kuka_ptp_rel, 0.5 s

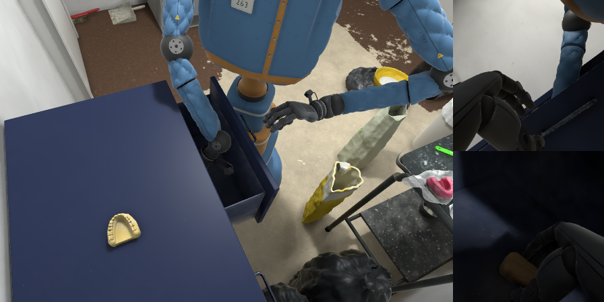R joints 47 -6 -108 41 -153 69 -52, 463 -62 718, 0 0 -100, 71 -70 0, 46, tips 17 15 124, 26 78 125, 6 78 125, -15 78 121. L joints 30 61 -105 116 -108 -55 140, 276 134 947, 58 -58 -57, -40 40 -82, 40, tips 16 -19 123, 26 -75 124, 6 -75 125, -15 -75 121. Torso joints 492. Camera 840 150 1632, -52 -14 -85, -36 93 7

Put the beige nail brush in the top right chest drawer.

R: PTP_REL {A1 5.88, A2 7.11, A3 2.93, A4 20.13, A5 4.57, A6 9.41, A7 0.76}
R: GRIP(46.9)
